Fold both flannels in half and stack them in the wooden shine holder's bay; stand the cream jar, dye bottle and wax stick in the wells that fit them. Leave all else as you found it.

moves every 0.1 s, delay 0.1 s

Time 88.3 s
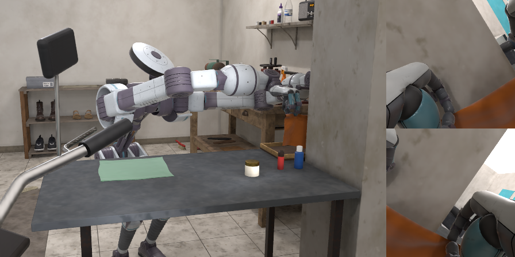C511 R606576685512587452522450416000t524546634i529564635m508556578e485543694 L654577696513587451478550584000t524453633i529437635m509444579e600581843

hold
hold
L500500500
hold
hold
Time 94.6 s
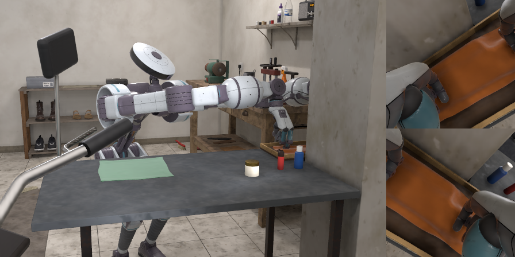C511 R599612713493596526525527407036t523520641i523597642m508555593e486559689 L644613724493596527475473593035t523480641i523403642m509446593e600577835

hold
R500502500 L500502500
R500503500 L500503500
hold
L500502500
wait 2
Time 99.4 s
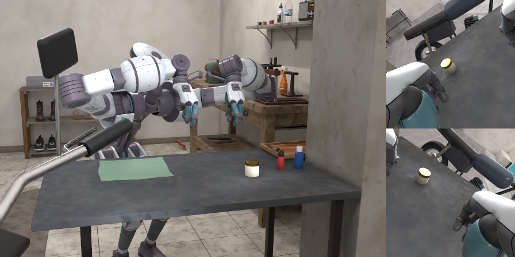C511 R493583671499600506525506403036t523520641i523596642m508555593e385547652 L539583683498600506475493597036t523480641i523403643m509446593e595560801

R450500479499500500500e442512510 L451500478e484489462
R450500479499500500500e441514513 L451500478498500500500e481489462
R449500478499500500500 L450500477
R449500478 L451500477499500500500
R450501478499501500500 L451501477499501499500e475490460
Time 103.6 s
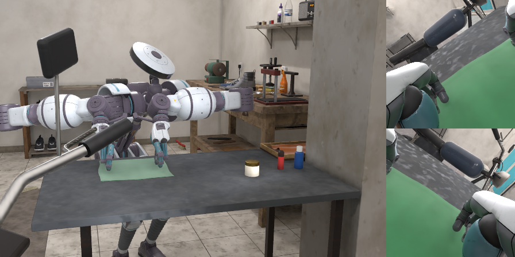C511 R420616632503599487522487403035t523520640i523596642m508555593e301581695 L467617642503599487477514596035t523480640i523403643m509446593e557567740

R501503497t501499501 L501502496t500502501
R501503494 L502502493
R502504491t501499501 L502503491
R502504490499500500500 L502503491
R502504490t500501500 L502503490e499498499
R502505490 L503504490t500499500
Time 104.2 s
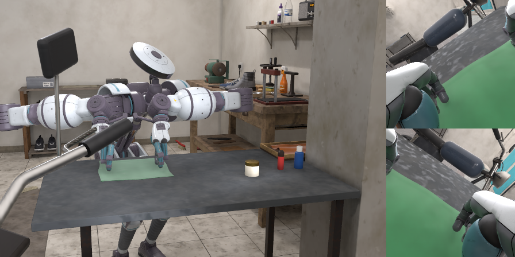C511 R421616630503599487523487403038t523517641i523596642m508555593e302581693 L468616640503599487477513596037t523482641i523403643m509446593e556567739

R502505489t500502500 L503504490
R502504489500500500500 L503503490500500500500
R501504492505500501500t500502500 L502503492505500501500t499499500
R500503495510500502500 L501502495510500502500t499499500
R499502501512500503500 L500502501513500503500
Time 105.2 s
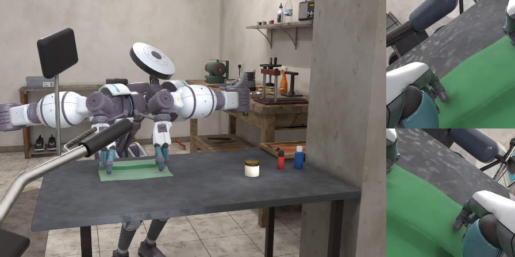C511 R421617628499600506523507403037t523520641i523598642m508555593e307579687 L468617638498600506477493597037t522481641i523402642m509446593e552566736

R498503509 L499502508t501500500i500502500
R498503509i501496501 L498502508
R498503509i501495501 L498502508i500503500
R498504509i501494500 L498502508
R497504510t500499500 L498502509
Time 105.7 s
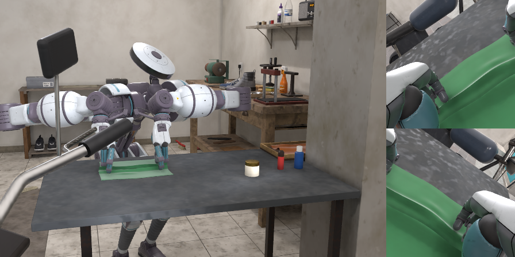C511 R420617632499600506523506403037t523520641i523600643m508555593e305580689 L468617642498600506477494597037t523481641i523402642m509446593e553566738

R497503509i501493500 L498502508
R498501506 L498500505i501503500
R500499502i500496500 L499498501
R501500496497500500500 L501498495497500499500
R502501492494500499500i500500499 L502500492494500499500i500499500
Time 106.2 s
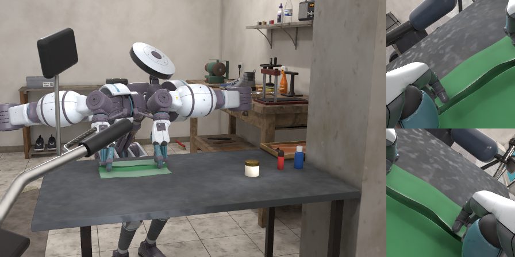C511 R419617635499600506523506403035t523519641i523594643m508555593e304580691 L467617645498600506477493597035t523481641i523405642m509446593e554565738

R501501494495500499500i500503500 L502502494495500499500i499498500
Ri500504500
hold
hold
hold
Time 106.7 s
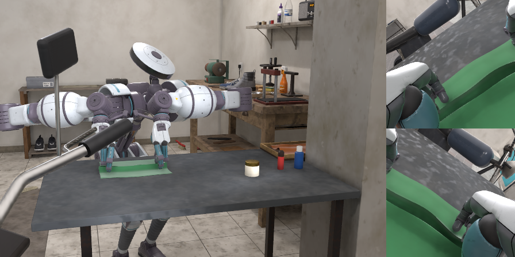C511 R420617633500600500523500403037t523519641i523597643m508555593e304580691 L467617643500600500477500597036t523481641i523403642m509446593e555566738

hold
L501500500
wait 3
R501498498507500501500 L500498498507500501500
R501496497513500503500 L501496497513500503500e490495493
R501497496514500503500 L501497496514501504500
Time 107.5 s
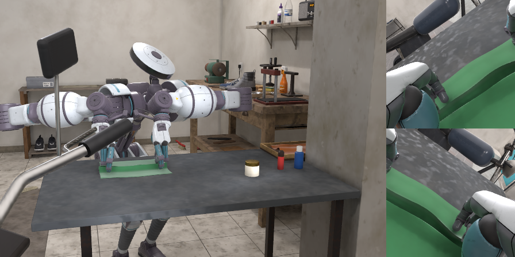C511 R420617633499600504523504403037t523519641i523597643m508555593e304580690 L468617643499600504477496597036t523481641i523403642m509446593e554566738

R501500496512500503500 L500500496512501503500
R501500495507500502500 L501500495507500501500
R502500493 L501500494
R502501492501500500500i499501500 L502500492501500500500
R502501492i499502500 L502500492
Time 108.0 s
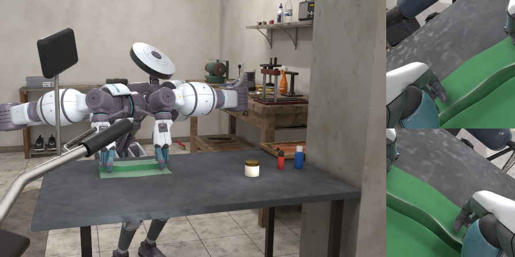C511 R420616631495598520522521405036t523519641i523596642m508555593e310578684 L468616641495598521478479595036t523481641i523404642m509446593e549565735

R502501492 L502501492
R502500492 L502501492
R502500492501500501500i499503501 L502500492
R502501492 L502500492
R501501495 L501500495
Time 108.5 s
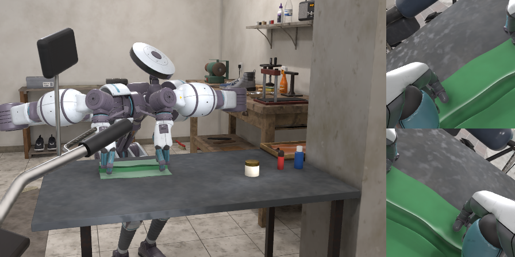C511 R421615626495597522522523405036t523519641i523596642m508555593e313578681 L469616636495598521478478595036t523481641i523404642m509446593e547566733

R500501498i499503501
Ri499504501
hold
Ri499504501 L500501499501500501500
R500502498 L500501498
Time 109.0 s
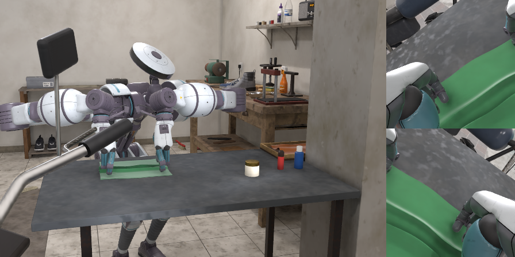C511 R421615626494597522522522405036t523519641i523595642m508555593e313578681 L469616636495598521478478595036t523481641i523403642m509446593e547566733

R501503496i499505500 L500502497500500500500
R501503494 L500502496
R501503493 L501502496
R501502493i499506501 L501502495
R502502493 L501501495i500497501
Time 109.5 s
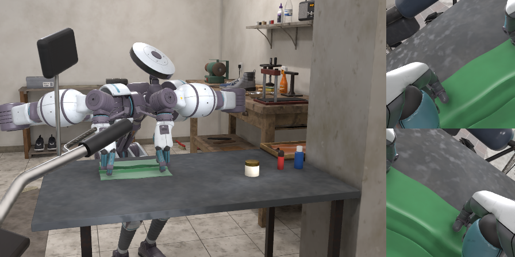C511 R422616624495597522522522405036t523519641i523596642m508555593e313578680 L470616634495598522478478595035t523481641i523405642m509446593e546567732

R502502493i499506501 L501501495
R501502494 L502501495
R500503496 Li499496501
hold
hold
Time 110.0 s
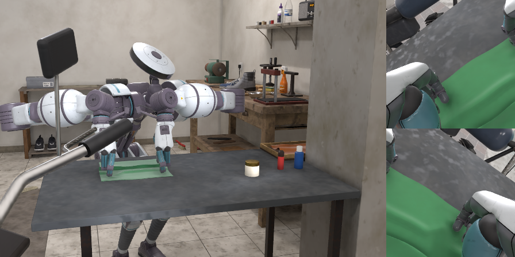C511 R422616621495598522522522405036t523519641i523597642m508555593e315578679 L470616633495598521478478595035t523481641i523404642m509446593e545567732

Ri499506502 L500502499
R500501499 L500501500i499496501
R499497503500500500500 L500496503e501492502
R497493508i499505501 L499492509i499496500e504490504
R495494519499500500500 L496493520499500500500i500499500
R494497528498500500500i501497499 L493498528497500500500i500502499
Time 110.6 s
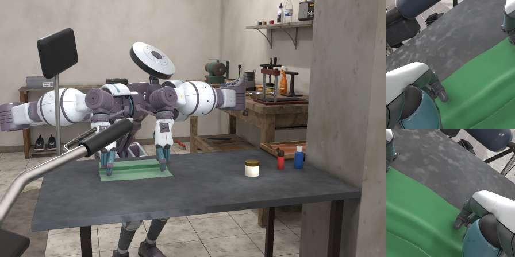C511 R422614623495598521522522405039t523519641i522602644m508555593e314578680 L470614635495598521478478595037t523481641i522400643m509446593e546564733

R495502525497500499500i501495499 L494502525497500499500
R496506517497500499500 L496506516497500499500
R498509508498500499500 L497509507498500499500i500501500
R499509503498500500500 L499509503
R499505504499500500500 L500505504499500500500
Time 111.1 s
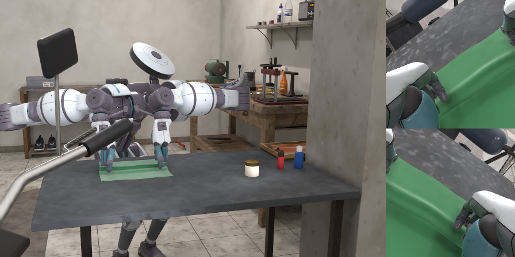C511 R420616633496599515523515404037t523519641i523597642m508555593e307579687 L467616644497599515478484596036t523481641i523403642m509446593e552565737

R498503507 L499503507
R498503508i500498500 L498503508i500501500
R498503508 L498502507e502498502
R498503508 L498502507e502497502
R498503508i500496501 L498502508i500503500e501498501
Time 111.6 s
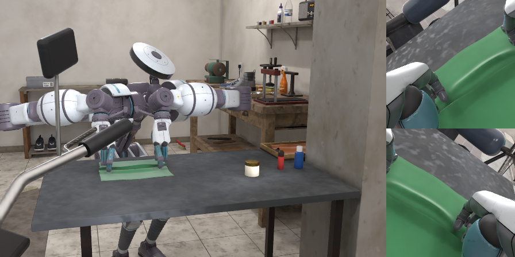C511 R419616636497599514523514404038t523519641i523599642m508555593e306579688 L467616647496599514478486596037t523481641i523402642m509446593e554565738

R498503508 L498502508
R498503508 L499502507
Ri501495500 L499502505
Li500503501
hold
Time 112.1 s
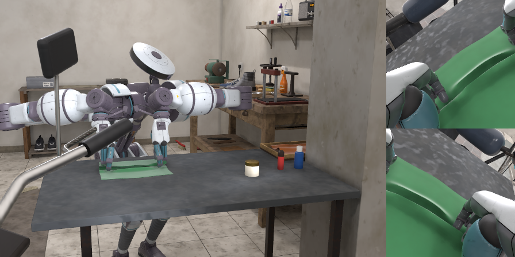C511 R418616639497599514523514404037t523519641i523598642m508555593e305579690 L466616650496599514478486596036t523481641i523403642m509446593e555565739

hold
Ri500496500
R499502501t501503495i500498500 L500502500t500497495i501503495
R499500501500500500500t501505492i500499500 L500500500500500500500t501495492i502505492
R500499501499500500500t501505493 L500500500499500499500
R500502500498500500500t500504496 L500501499498500499500t501496496i501504497
R500505498498500499500t500503499i500501500 L500504499497500500500t500497499i500504499
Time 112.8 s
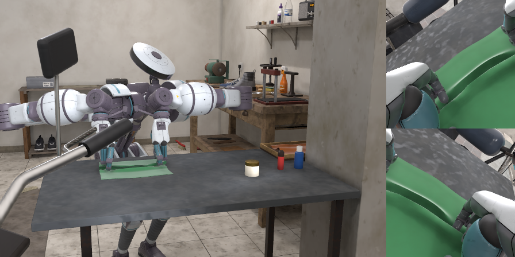C511 R418616639497599513523513404032t524524634i523596642m508555593e305580690 L466616650497599513478486597029t524476634i525408636m509446593e555565739

R500505498498500499500 L501506498497500500500i500505500
R501505498498500499500 L501505497498500499500t500498500i501505500
R501505497498500500500t500501500 L500503497498500499500t500497500i500505500
R501505496498500500500 L500502497497500499500t500495500i500505500
R501505496498500500500 L501502497497500500500i500505500
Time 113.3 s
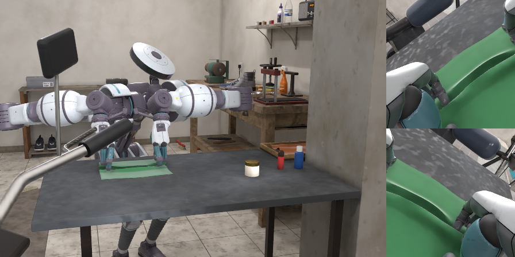C511 R418617638498600508523508403026t524527633i524592641m508555593e303580691 L466618649498600508478492597021t524472633i525416635m509446593e555566739

R501505496498500500500t500504500 L501502497498500500500t500496500i500505500
R501505496498500500500t500504500i499505502 L501501497498500499500t500497500i500505500
R501504496498500499500 L500501496497500499500t500497500i500505500
R501504496498500499500t500502500 L500501496497500500500t500497500i501505500
R501504495498500500500 L501502496497500500500t500496500i501505500
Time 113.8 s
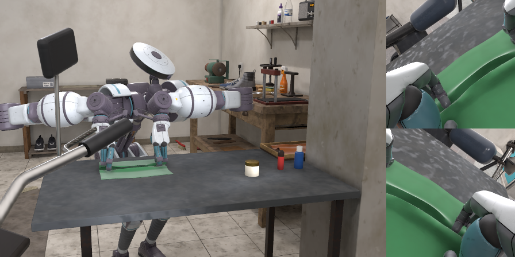C511 R419618636499600503523503403022t524531633i524591640m508555593e303580692 L466619648499600504477496597012t524466633i526422635m509446593e556566739

R501504495498500500500 L501501496497500499500t500496500i501505500
R501504495t500501500 L501501496t500496500i500505500
R501504495500500500500 L501501496t500496500i500505500
R501504494t501501500 L501501496t500496500i500505500
R501504493t500501500 L501501495t500495500i501505500
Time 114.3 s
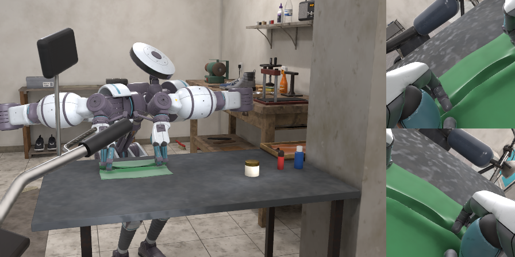C511 R419618634500600499523499403020t524532633i524591641m508555593e303580692 L467619646500600500477500597003t524461634i527430635m509446593e556567739

R501504493t500501500 L501501494t500495500i501505500
R501504493t500501500 L501502494t500495499i501505499
R501505494t500501500 L501501495t500495500i500504499
Rt500501500 L501501497t500495500i500503499
R501504497t500501500 Lt500499499i500501499
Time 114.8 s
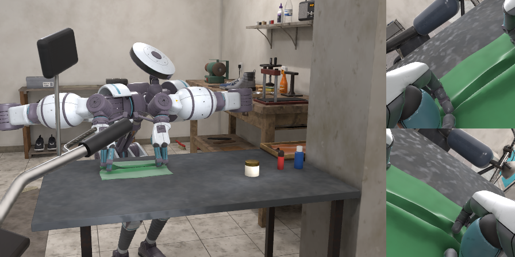C511 R420618632500600499523499403018t524533633i524590640m508555593e303580691 L467619643500600500477500597000t524456634i528436636m509446593e555567739

Rt500497500i499505500 Lt501496497i501505497m500500498
Rt501500499i500502499m500500498 Lt501493496i502507496m500501496
Rt500503498i500498499m500499496 Lt501492496i502508495
Rt500506498i500497499 Lm500500496
Ri500498499m500500496 Lm500500496
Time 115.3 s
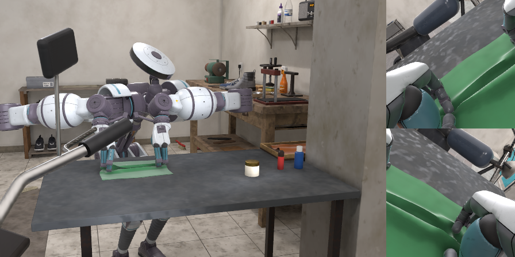C511 R420619631500600499523499403018t524534633i524589639m508554591e304580691 L467619643500600500477500597000t524455634i529436635m509447590e555567739

Rm500500496 Lm500500496
Rm500500496 Lm500500496
Rt500506499i501494495m500500496 Lm500500496
Rm500500496 Lm500500496
Rm500500496 Lm500500496
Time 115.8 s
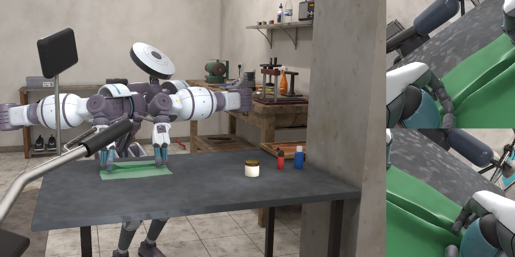C511 R420619631500600500523500403011t524539631i525586637m509554585e304580691 L468619643500600500477500597000t524455633i529436635m509446584e555567739

Rm500500496 Lm500499497
Rt501502500m500501497
Ri500499500 Lm500498499
Rt500502500i500498500m500501499
Rt500503500i500497500
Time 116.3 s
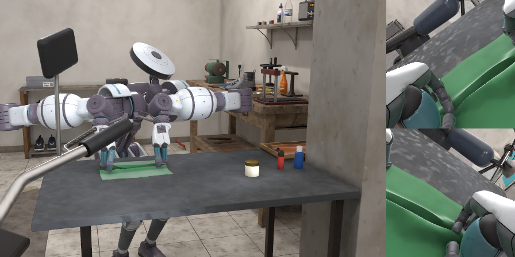C511 R420619631500600500523500403003t525545631i526581633m509555579e304580691 L468619643500600500477500597000t524455633i529436635m509445579e555567739

hold
Rt500503500i500497500
Rt500503500
Ri500497500
Rt500503500
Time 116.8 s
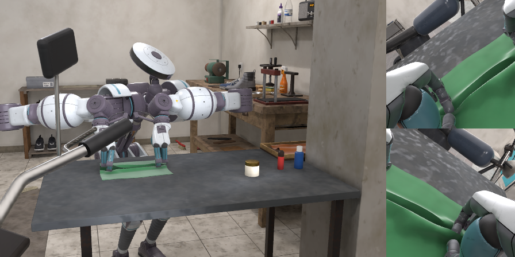C511 R420619631500600500523500403000t525549631i527577633m509555579e304580691 L468619643500600500477500597000t524455633i529436635m509444579e555567739

Ri500497500
Rt500503500
Rt500503499i500497500
Rt500503499
Rt500503499i500497499
hold
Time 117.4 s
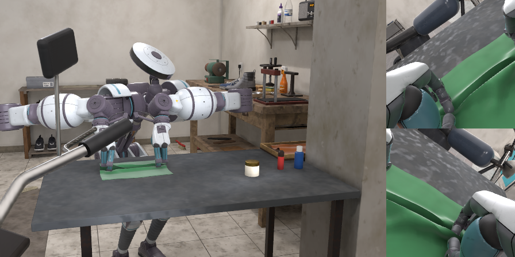C511 R420619631500600500523500403000t525553631i527573633m509555579e304580691 L468619643500600500477500597000t524455633i529436635m509444579e555567739

Rt500503499
hold
Ri500497499
hold
hold
Rt500503499
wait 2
R500499500 L500498500e499495500
R500496500i501496499 L500496500
R500493500 L500493500
R500490500 L500490500
R500485500t500504499 L500485500
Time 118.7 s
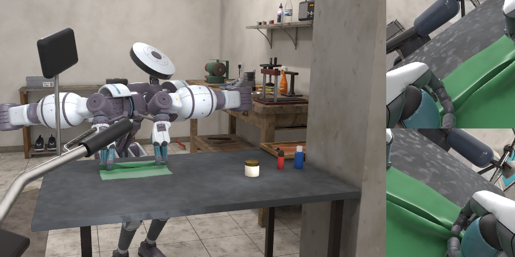C511 R420617631500600500523500403000t525553631i527573634m509555579e304580691 L467617643500600500477500597000t524455633i529436635m509444579e555565739

R500480500 L500481500
R500477500 L500477500
R500475500i500495498 L500475500e498483502
R500475500t500504498 L500474499
R500476500 L500476499
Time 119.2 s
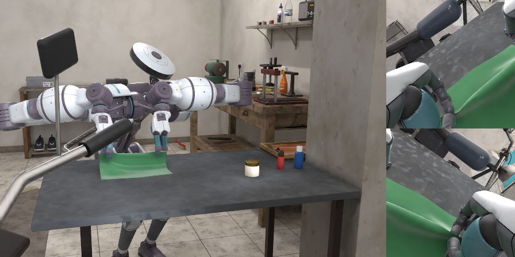C511 R420606631500600500523500403000t524553632i527573634m509555579e305579689 L467606643500600500477500597000t524455633i529436635m509444579e554560739

R500485500t501505498 L500485500
hold
Ri501495498
hold
R500500500
hold
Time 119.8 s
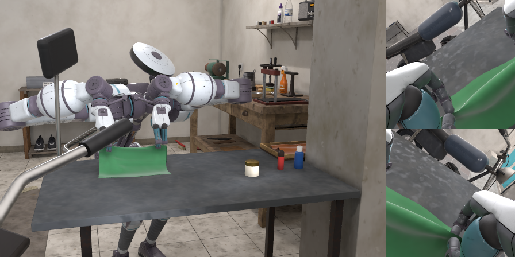C511 R420601631500600500523500403000t524554632i527573635m509555579e307578687 L467601643500600500477500597000t524455633i529436635m509444579e554557740

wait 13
R500481500 L500481500
R501462500 L501461500e496479503
R502451501 L502451501e496473505
R507453503499500500500e510495490 L506454503e499477507
R521463507499500500500 L520463507499500500500e510485514
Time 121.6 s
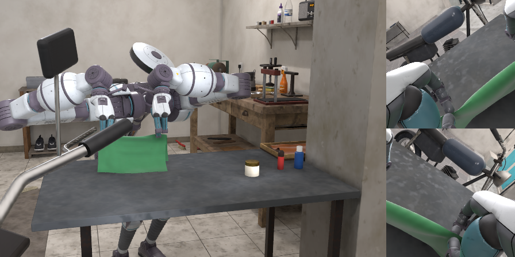C511 R420588631500600500523500403000t524554632i527573635m509555579e310576684 L468588643500600500477500597000t524455633i529436635m509444579e552550741

R536472512498500500500 L536473512497499499500e524492524
R549486517497500501500 L548486517497499499500e533498531
R554495519497500500500 L553495518497500500500e538505536
R555499520497499499500 L554498519497500500500e539509539
R553502520497499500500 L554503519497499499500e537513539
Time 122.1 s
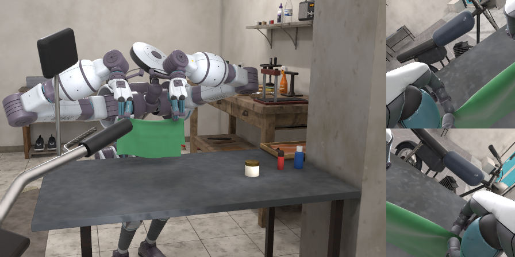C511 R439575638501600495523495403000t524554632i527573635m509555579e327568670 L487575650501600495477505597000t524455633i529436635m509444579e565546754

R553500519497499500500 L553500518497499499500e533510540
R554500520497499499500 L553500520497500499500e530510541
R554500520496500499500 L554500520497500499500e529513542
R554499520496500499500 L554499519497500499500e527514543
R554500520497499499500 L554501519498499499500e524513543
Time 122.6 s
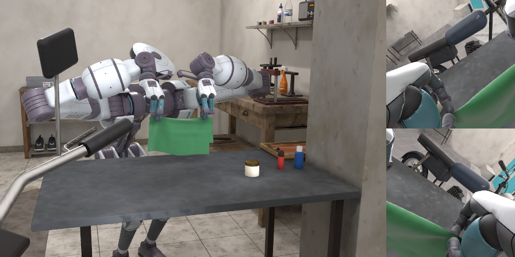C511 R468575648502599489524489403000t524554632i527573635m509555579e353561656 L515575660503599489476511596000t524455633i529436635m509444579e583552776

R553500520497499499500 L553500519497499499500e521512543
R553500520496499499500 L553500520497499499500e519513543
R553501520496500499500 L554501519497500500500e517514543
R554500519497500498500 L554499518497500500500e515514543
R554500520497499498500e554477503 L554500519497499499500e513513542
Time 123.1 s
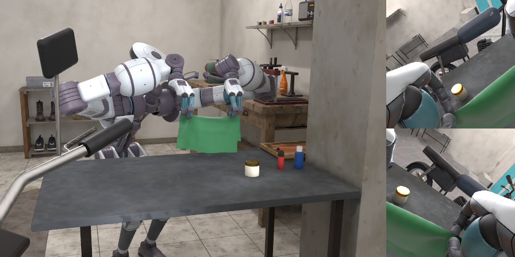C511 R499575660504598483524483405000t524554632i527573635m509555579e391553650 L547576671504598483476517595000t524455633i529436635m509444579e595561803

R554499519496499499500e553473507 L553499519496499499500e511512543
R553498519495500499500 L553500519496500499500e508513539
R554500518495500498500 L555500517496500499500e507513539
R555501516495499498500 L555501515495499499500e505512537
R554501515495499498500 L555501515495499498500e503511532
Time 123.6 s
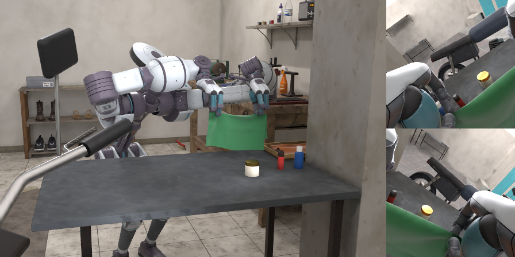C511 R525575669505597477524476406000t525554632i527573635m509555579e415544653 L573575679506597477476524594000t524455633i529436635m509444579e599566820

R554499515495500498500 L554499515495500498500e502511531
R554500516495500498500 L554500515495500499500e501511527
R555501514494500498500 L556501514494500499500e500510527
R556500513493499497500 L556500513494500498500
R555501513494499497500 L555500513494500498500
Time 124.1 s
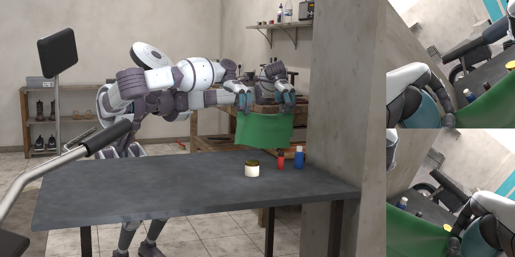C511 R558575677508594467524466409000t525554632i527573635m509555579e448540666 L606575687508594467476534591000t524455633i529436635m509444579e600573838

R555500512494499498500 L555500513494499498500
R555500512493500498500 L556500512494499498500
R556500512493500497500 L556500513494500498500e500507510
R556500513494499497500 L555500513493500498500e500507508
R555500512494499497500e543512535 L555500512493500498500e500506504
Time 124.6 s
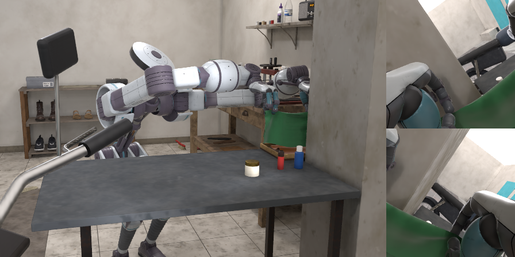C511 R584575683510590458523457413000t525554632i527573635m509555579e469540679 L632575693511590459477543588000t524455633i529436635m509444579e600577843

R551498511494499497500e540512535 L552499511494499498500e500506500
R532501507496499498500e525510522 L533501508496499499500e500503501
R512499502 Le500501501
L499499500
L497498499
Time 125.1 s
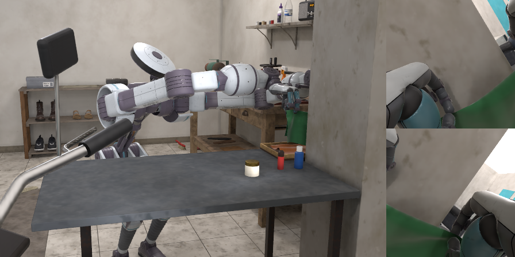C511 R605575687512587452522451416000t525554632i527573635m509555579e485544693 L653575698512586451478550584000t524455633i529436635m509444579e600579845

hold
hold
R502501500 L501501500
R502501499 L501500500
hold
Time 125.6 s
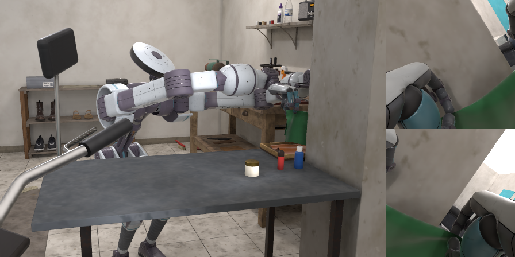C511 R605575687513587452522450416000t525554632i527573635m509555579e484544693 L653575698513586451478550583000t524455633i529436635m509444579e600579845

hold
hold
hold
R501504495496500499500 L501504495497500499500
R502508491494500499500 L502508491494500498500
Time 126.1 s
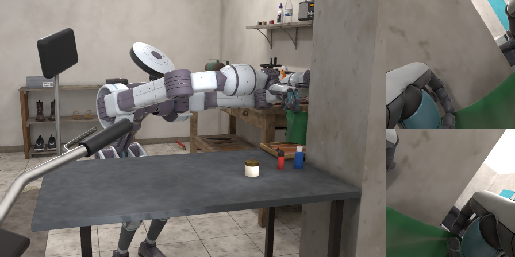C511 R605575687513587452522450416000t525554632i527573635m509555579e485545693 L653575698513586451478550583000t524455633i529436635m509444579e600579845

R502514495495500499500 L501514495
R500516503 L500517503498500500500
R497517511500500500500 L497517511500500500500
R496516516503500501500 L496517516502500501500
R495517518504500501500 L495517517504501501500
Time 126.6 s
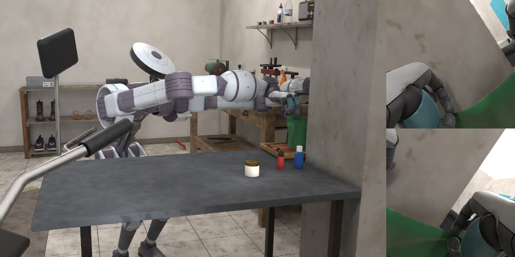C511 R605582686514583447521445419000t525554632i527573635m509555579e485547692 L653582697514583447478555581000t524455633i529436635m509444579e599584848

R495517517505501501500 L496518517505501501500
R496518517506501502500 L495518517506500502500
R496518518506500502500 L495518518507500502500
R495517519507500502500 L495517519507500502500
R494516518508500502500 L495516519508500502500e498495511
